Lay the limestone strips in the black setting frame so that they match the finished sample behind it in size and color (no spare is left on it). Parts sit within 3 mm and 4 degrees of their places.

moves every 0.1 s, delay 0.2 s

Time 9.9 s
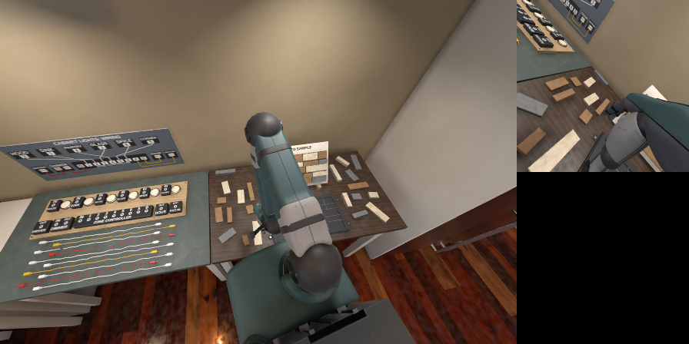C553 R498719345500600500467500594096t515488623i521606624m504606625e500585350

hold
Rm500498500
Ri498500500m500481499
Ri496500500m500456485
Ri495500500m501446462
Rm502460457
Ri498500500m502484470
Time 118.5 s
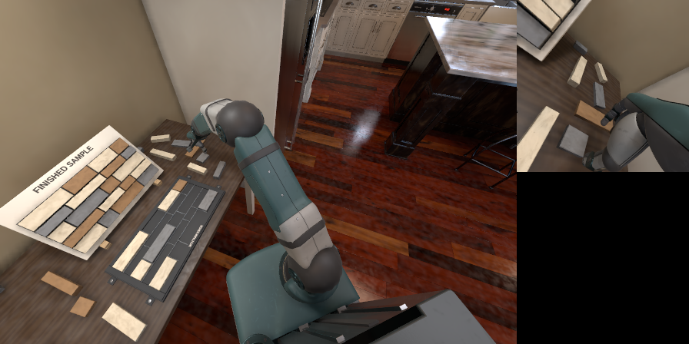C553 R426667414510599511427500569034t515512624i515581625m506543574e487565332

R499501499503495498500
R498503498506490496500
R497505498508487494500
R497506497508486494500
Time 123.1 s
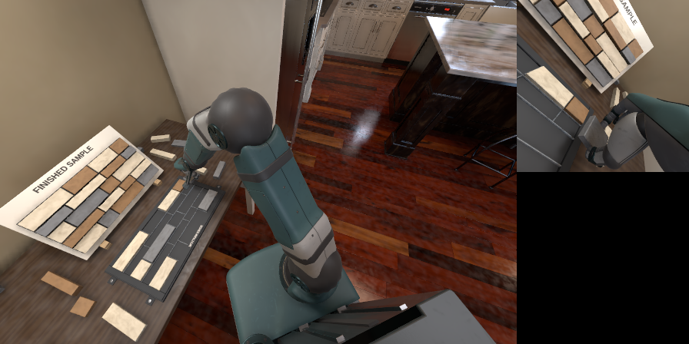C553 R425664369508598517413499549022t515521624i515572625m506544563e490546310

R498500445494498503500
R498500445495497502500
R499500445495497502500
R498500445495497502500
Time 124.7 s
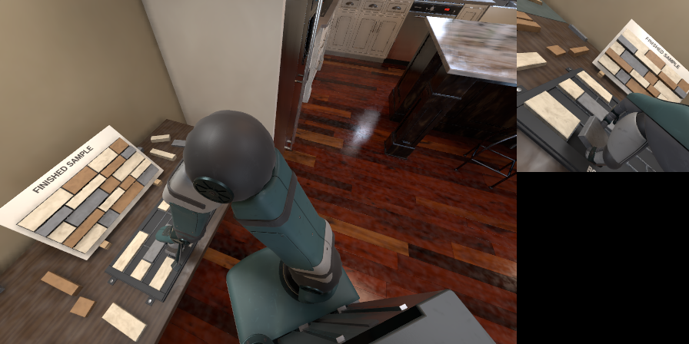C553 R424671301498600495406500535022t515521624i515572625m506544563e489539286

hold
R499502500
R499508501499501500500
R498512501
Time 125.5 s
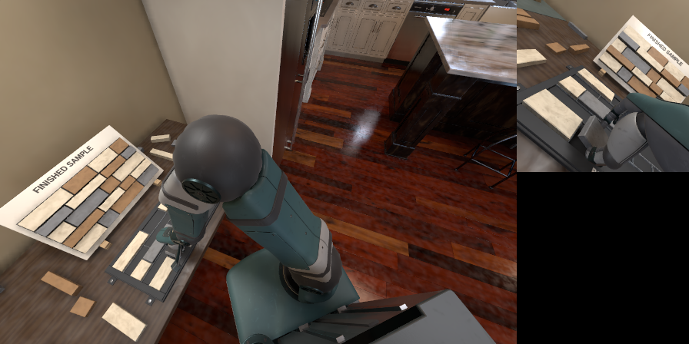C553 R423675301498600494407500536022t515521624i515572625m506544563e485541288

R500506500
R500504500t501509498i501491498
Rt499500500i500500501
R501501500t500498500i500502500
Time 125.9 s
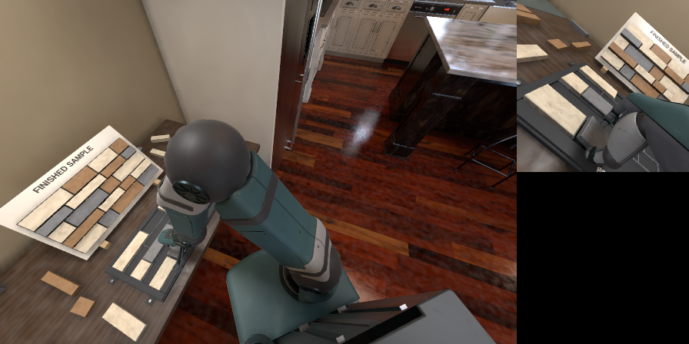C553 R423678301498600494407500536023t515521624i515572625m506545562e482543288

Rt500496500i500504500
Rt500495500i500505500m500499503
Ri500505500m500499506
Ri500503500
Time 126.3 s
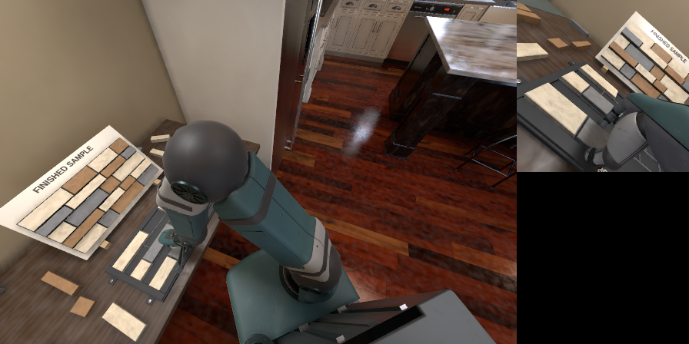C553 R423679301498600494407500536027t515518624i515575625m506545562e481543289

Rm500500506
Rm500500506
hold
hold
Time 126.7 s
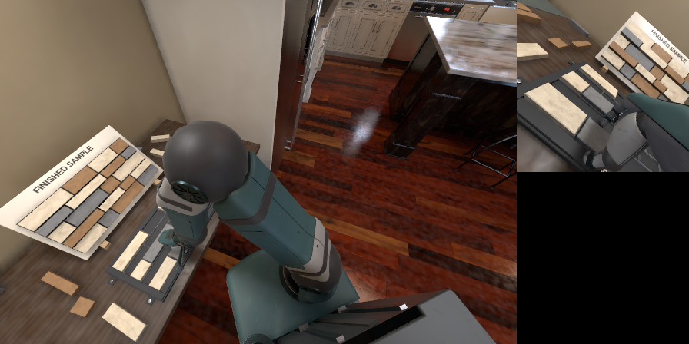C553 R423679301498600494407500536032t515514624i515579625m506544569e481543289

R500491500m500500501
R500480500t500496500i500504500
R498470496501498500500
R496468491502495500500t500497500
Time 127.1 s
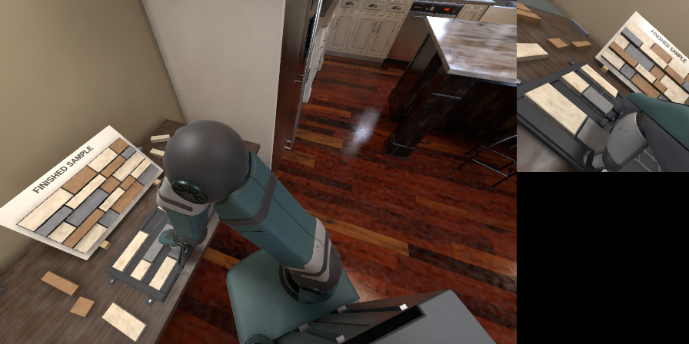C553 R423678301498600494407500536032t515514624i515579625m506544573e482543288

R491475483504490499500
R487486476505485498500
R484494471506483498500
R483498470506483499500
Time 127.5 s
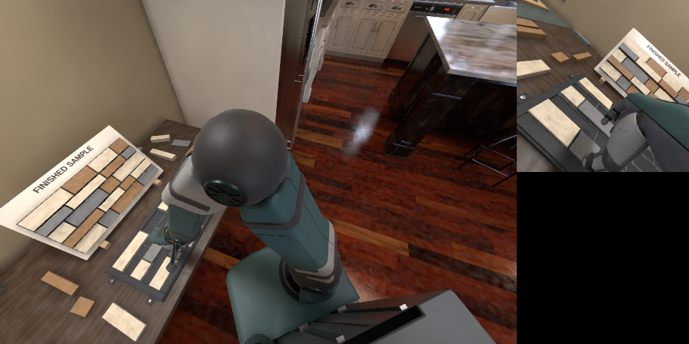C553 R421666297498600497404499529038t515511624i515583625m506544574e492537284

R484500469506483500500
R485500468507482500500
R484500468507482500500
R484500467506483501500
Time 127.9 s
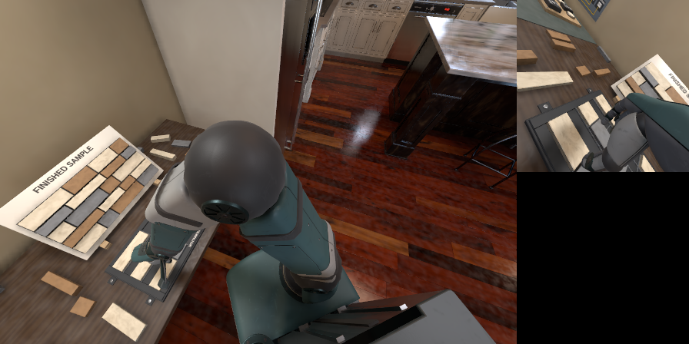C553 R415664286500600506400500504038t515511624i515583625m506544574e490537280

R484500467506483502500
R485500467507483502500
R485500467507483502500
R485500467507483503500
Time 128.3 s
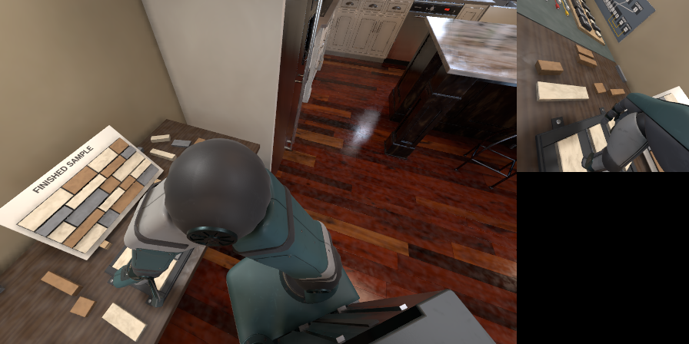C553 R408664274496599516402500479038t515511624i515583625m506544574e487539275

R485500467507483504500
R486500468507484504500
R486500468507484505500
R487501469507485505500
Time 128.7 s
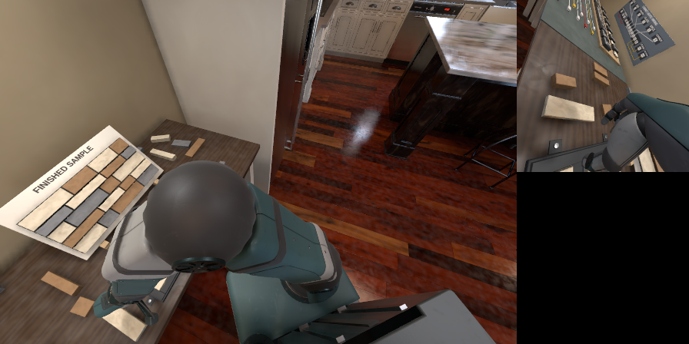C553 R401664261488596525411500455038t515511624i515583625m506544574e483541270

R491504476505489504500
R495507485503493503500
R498506493
hold
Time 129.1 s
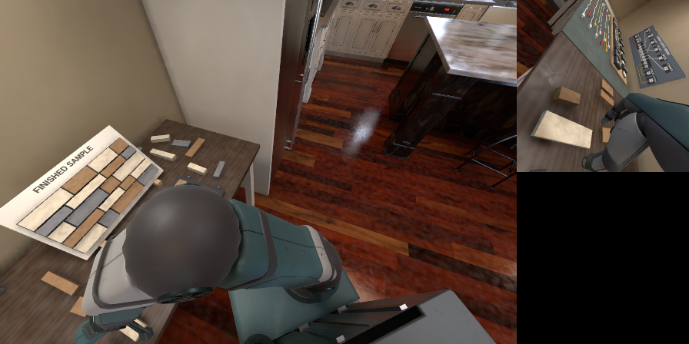C553 R395665250476592530422500438038t515511624i515583625m506544574e480544265

hold
hold
hold
hold
R500511500
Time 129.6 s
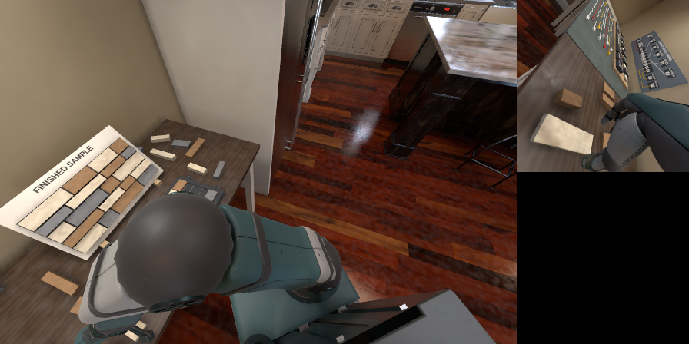C553 R395666248474592530424500435038t515511624i515583625m506544574e478545264

R500522500500500499500
R500528500
R500527500
R501524500
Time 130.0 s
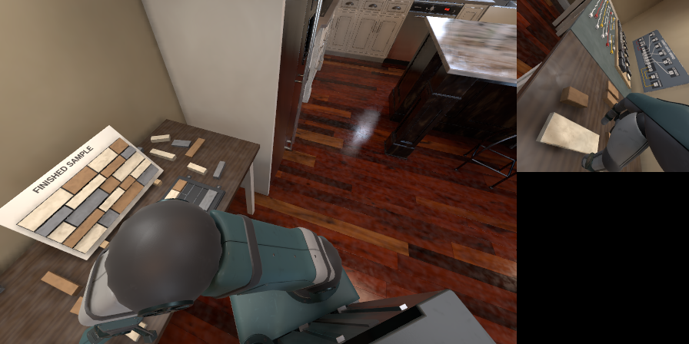C553 R395672248475592531424500436038t515511624i515583625m506544574e475547264

R500518500
R499511500498503499500
R499506501495507496500
R499502501492511494500
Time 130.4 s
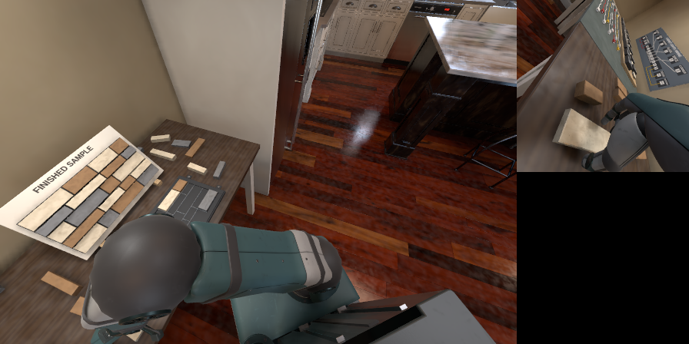C553 R395681248475592530423500436038t515511624i515583625m506544574e469553262

R499499501490513494500
R499498502490515494500
R499499502490515495500
R499499503490515496500
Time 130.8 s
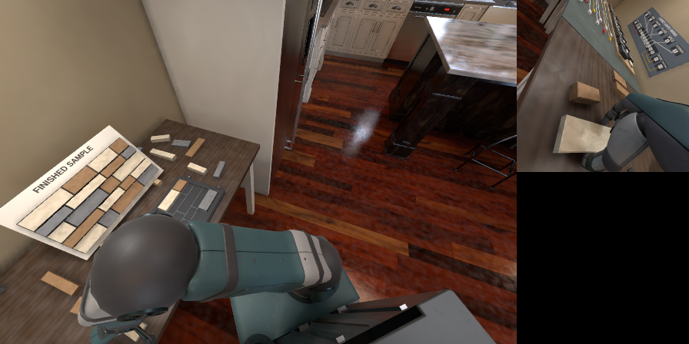C553 R395682248487597522414500449038t515511624i515583625m506544574e467554263

R500500505490515496500
R501500506490516496500i500499500
R502500507490516497500
R503500507490516498500t501501500
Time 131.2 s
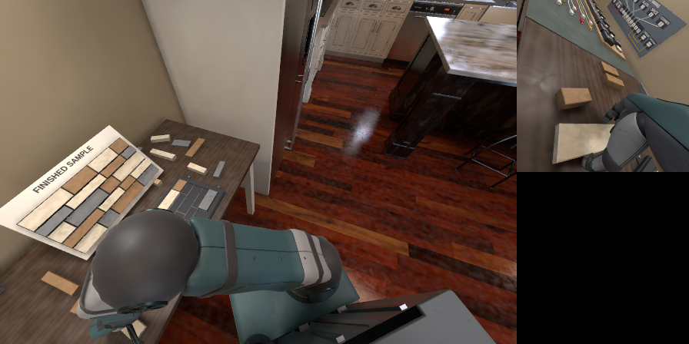C553 R395682249497599510405500470039t515510624i515584625m506544574e467554264

R503500508490516499500
R504500508490516499500
R504500507490514499500t501502500
R503500505494510500500
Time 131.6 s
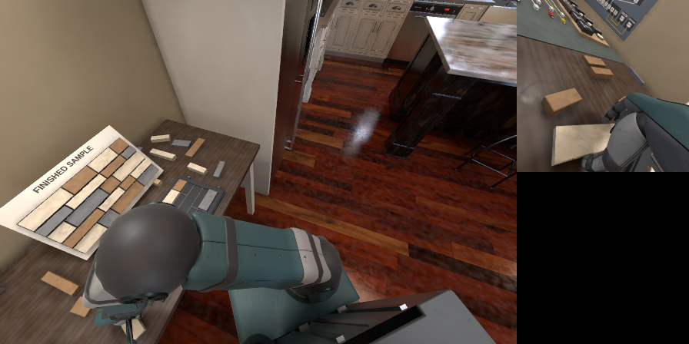C553 R396682251500600495400500493039t515510624i515584625m506544574e467554266

R502500503
R501500501504495500500t500501500m500500499
R501500499508488500500
R501499498511485500500
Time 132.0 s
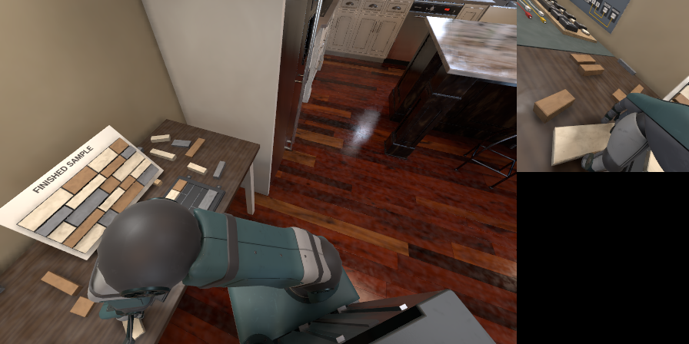C553 R397682252500599488400500503039t515510624i515584625m506544574e468553267

R500499498511485501500m500500501
R500500498511484502500t500501500i500499500
R501500498511484503500t500502500i500498500
R501500498510485503500t500501500i500499500
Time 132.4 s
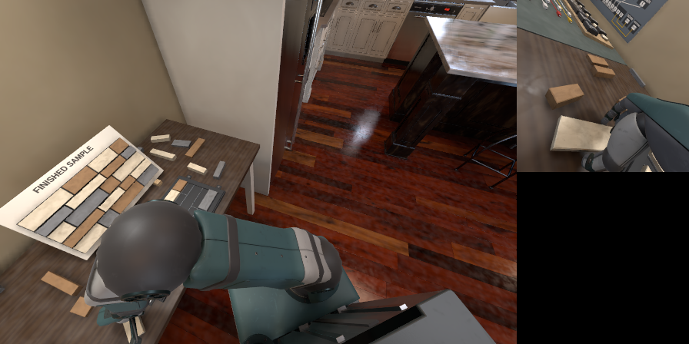C553 R397682252500600503402500482038t515511624i515583625m506544573e468553266

R501500498510485503500t500502500i500498500
R501500498510485504500t500501500
R502500498510485505500t501500500i500499500
R502500498510485506500t500501500i500499500
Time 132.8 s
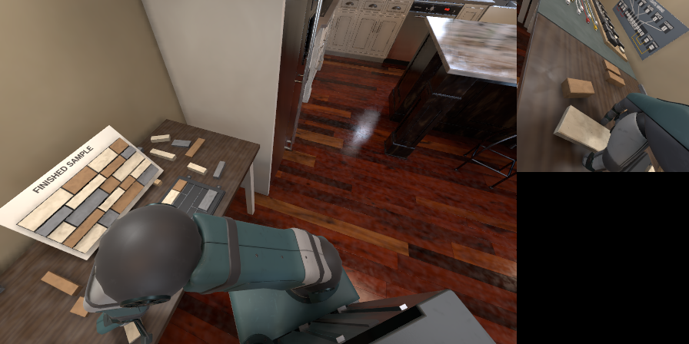C553 R397682252493598517408500460035t515512624i515581625m506544574e468553265

R502501498510486506500t501500500
R502501499509488506500t500501500i500499500
R502501499507490505500
R501500499504494503500
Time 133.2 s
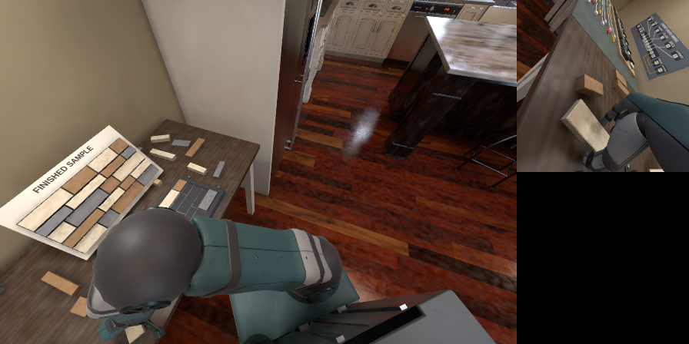C553 R397682252480594529419500442034t515513624i515580626m506544574e468553264

hold
hold
R501500501500500500500
hold
R500500500t500505500i500495500
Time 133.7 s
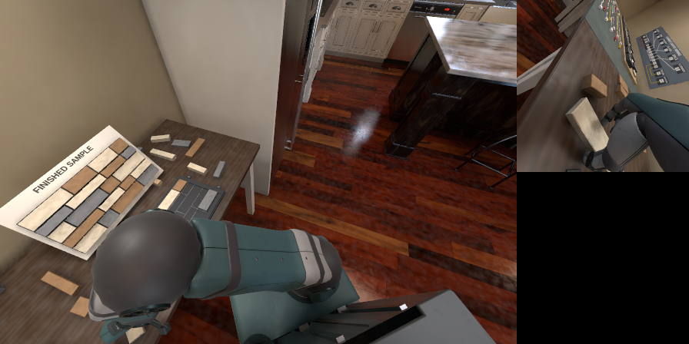C553 R397682252474591532423500436033t515513624i515580626m506544574e468553263

hold
Ri500495500
Rt500504500i500495500
Rt500504500i500499500
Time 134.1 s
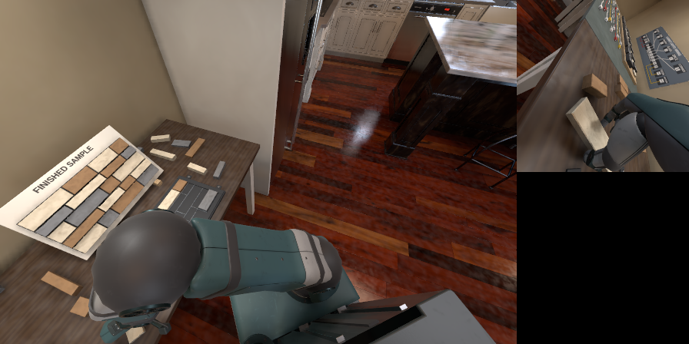C553 R398683252474591532423500436028t515517624i515576626m506544574e468553263

Rt500504500
Rt500502499i500495499
Rt500509499i501487498m500500498
Rt501515497i502481496m500500497
Rt501518496i502481495m500500497
Rt501519496i502481495m500500497
Rm500500497
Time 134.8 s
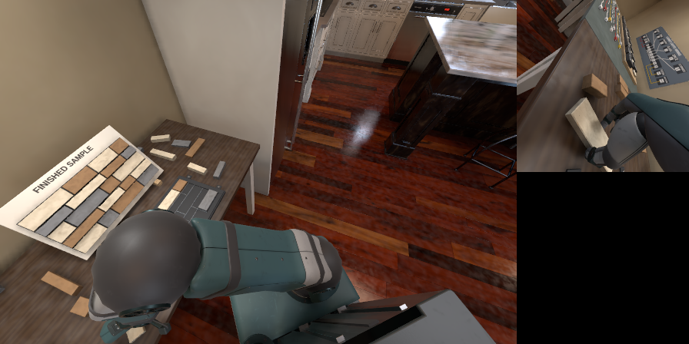C553 R398683252474591532423500436023t515520624i515572625m507544572e468553264

R500498500m500500497
R500489501m500500497
R501479502
R502466508499502500500m500500497
R504459517499505500500
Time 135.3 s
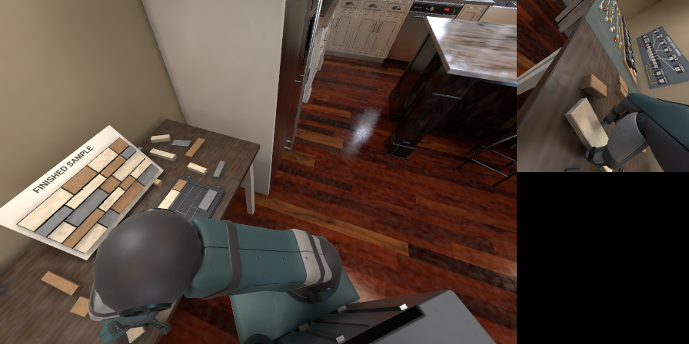C553 R398681252474591532423501436022t515520624i515571625m507544567e470552264

R507464531498509499500m500500497
R511477543498512498500
R512489551498514498500
R512496555498515498500
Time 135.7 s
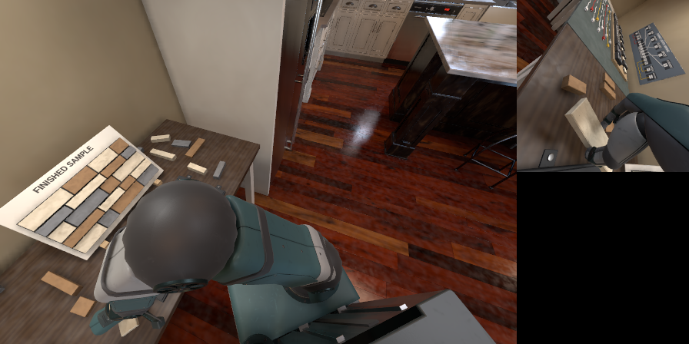C553 R399667259477592532419500442022t515520624i515571625m507544564e480543268

R512499556497516498500
R512499557497517499500
R513499558498517499500
R513499558498517499500
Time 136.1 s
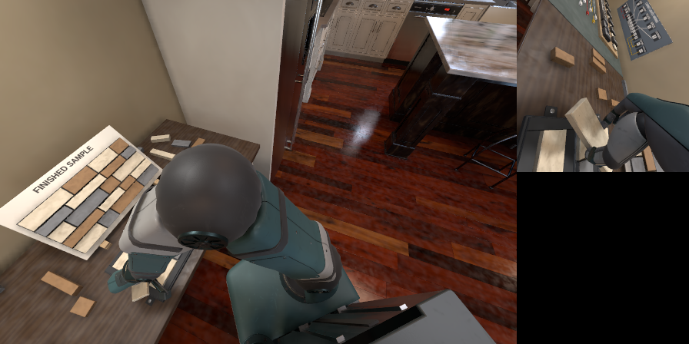C553 R405664280486594532408500460022t515520624i515571625m507544563e485540276

R513499557498517499500
R513499558498517499500
R513499558498517500500
R514499558498517500500
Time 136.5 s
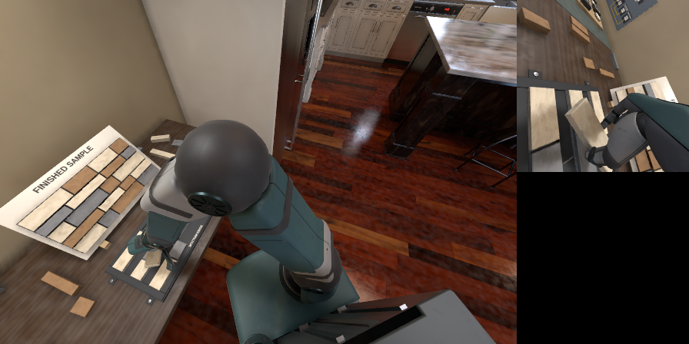C553 R410664302495595530401500484022t515520624i514571625m507544563e488539284

R514499558498516500500
R514499558498516500500
R515500559498516500500
R515501557498516501500
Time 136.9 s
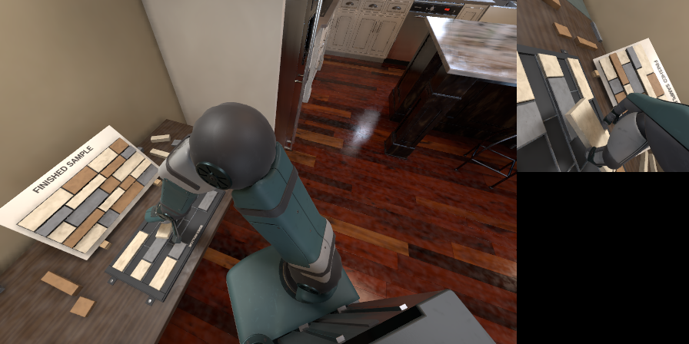C553 R415663324502596527400500507022t515520624i514571625m507544563e489539292

R513506551498514501500
R511512543499511500500
R508518528500507500500
R504520514
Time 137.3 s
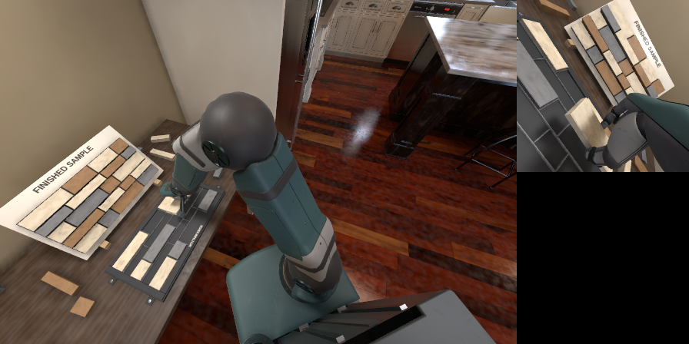C553 R421664346507597522404500529022t515520624i514571625m507544563e490542300

R502514505
hold
R501500500500500500500
hold
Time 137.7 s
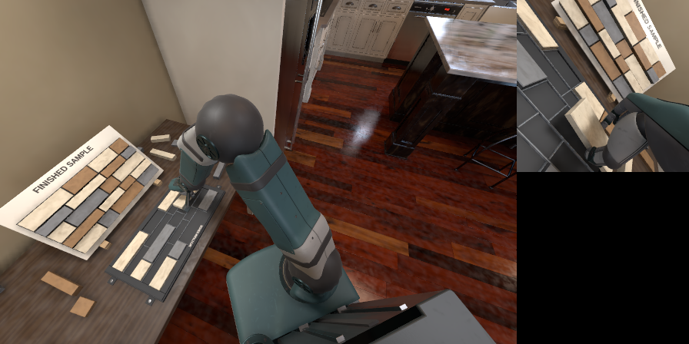C553 R423672353508597521406500535022t515520624i514571625m507544563e486546306

R500500500
R500504500
R500508500
R500510500t500519496m500501500
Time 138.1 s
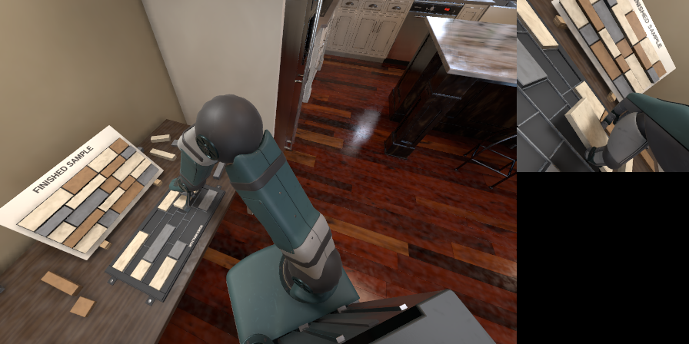C553 R423672354508597521406500535022t515520624i514571625m507544563e486546306

R500510500
R500509500
R500507500
R500505500
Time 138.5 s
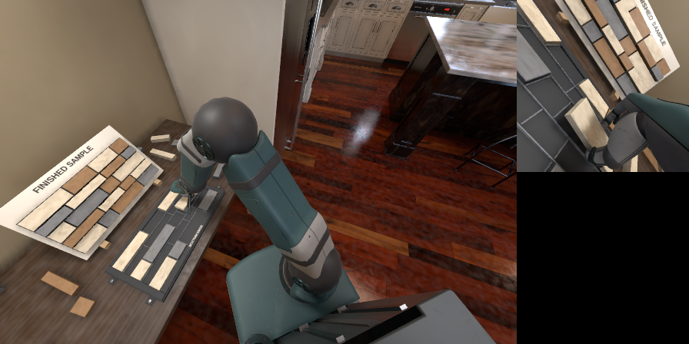C553 R423676354508597521406500535023t515520624i514571625m507545563e484549308

R501505500t500515497i502486497
Rt500505499i501495499
Rt500499500i500501500
Rt500497500i500503500
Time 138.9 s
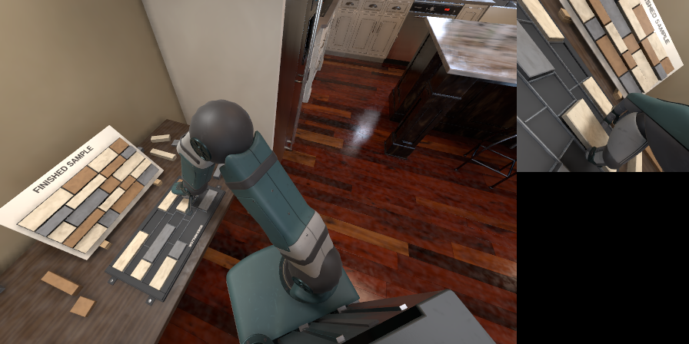C553 R423679354508597521406500535023t515520624i515572625m507545563e482550309

Rt499495500i499504500
R500500500t499494500i500506500m500499505
Rt500496500m500500506
Rt500499500i501502500m500500506
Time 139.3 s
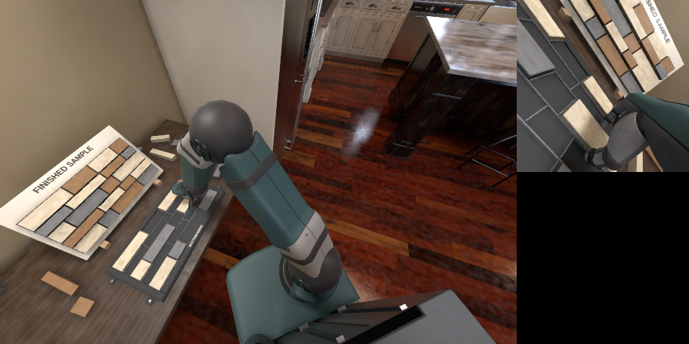C553 R423679354508597521406500535028t515517624i514575625m507545563e482550309

Rm500500506
hold
Rm500499503
Rm500499502
